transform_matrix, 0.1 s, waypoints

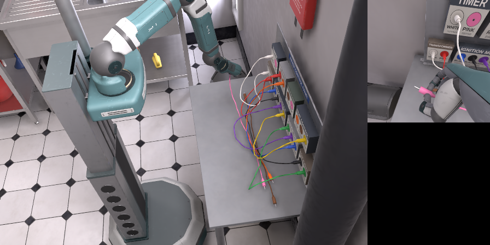R 507 309 142, -11 53 -84, 93 -25 -28, 1, tips 18 35 106, 18 57 108, 6 45 63. Camera 326 -975 1359, -4 64 -76, 99 -9 -13
matrix: 0.357 0.927 -0.113 0.507 0.809 -0.246 0.534 0.309 0.467 -0.283 -0.838 0.142; gripper: 0.001; thumb: 0.018 0.035 0.106; index: 0.018 0.057 0.108; middle: 0.006 0.045 0.063

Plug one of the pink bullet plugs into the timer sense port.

matrix: 0.706 0.706 -0.056 0.524 0.567 -0.516 0.642 0.283 0.425 -0.485 -0.764 0.214; gripper: 0.000; thumb: 0.019 0.043 0.103; index: 0.020 0.049 0.104
